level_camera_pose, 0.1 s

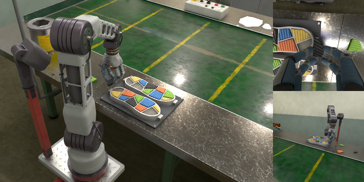R -102 807 1110, 0 100 0, -84 0 54, 26, tips 18 -20 146, 18 21 147, -18 14 145, -18 -13 144. Camera 879, 1 62 78, 100 -2 0
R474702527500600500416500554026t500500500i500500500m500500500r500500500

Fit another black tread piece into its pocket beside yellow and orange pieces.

R480702522500600500449500586011t500505498i500493498r500501499
